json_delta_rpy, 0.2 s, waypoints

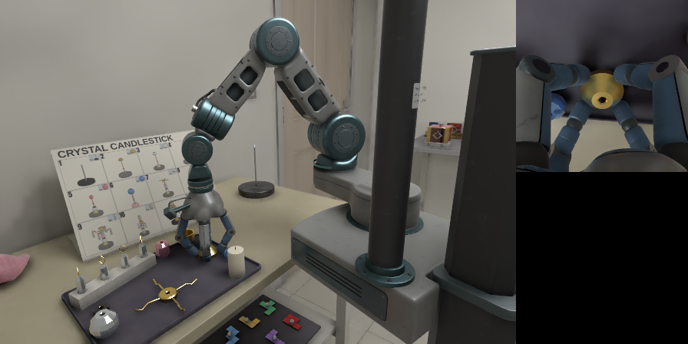R 343 305 24, 0 0 -100, 91 -42 0, 45, tips 0 -31 157, 32 0 157, 0 32 157, -32 0 157. Base. Camera -323 558 421, 82 -51 -28, -54 -84 -4

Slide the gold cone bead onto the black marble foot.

{"arm": {"position": {"x": 1.9, "y": -2.2, "z": 27.9}, "rotation": {"roll": 0.0, "pitch": 0.0, "yaw": -2.5}, "grip": 0.18, "thumb": {"thumb_x": 0.0, "thumb_y": 3.1, "thumb_z": -1.2}, "index": {"index_x": -4.8, "index_y": 0.0, "index_z": -1.7}, "middle": {"middle_x": 0.0, "middle_y": -5.6, "middle_z": -1.9}, "ring": {"ring_x": 5.6, "ring_y": 0.0, "ring_z": -1.9}}, "base": {"forward": 0.1, "left": 0.0, "turn_left": 0.0}}
